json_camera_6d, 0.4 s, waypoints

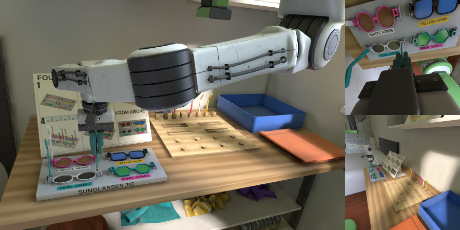R -225 101 737, -9 92 37, 93 -5 35, 8. Base. Camera 508, 9 -92 -37
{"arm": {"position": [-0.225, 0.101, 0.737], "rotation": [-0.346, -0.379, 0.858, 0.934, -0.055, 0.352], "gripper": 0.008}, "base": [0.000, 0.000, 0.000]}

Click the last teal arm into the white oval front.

{"arm": {"position": [-0.226, 0.110, 0.740], "rotation": [-0.346, -0.381, 0.857, 0.933, -0.048, 0.356], "gripper": 0.000}, "base": [0.000, 0.000, 0.000]}
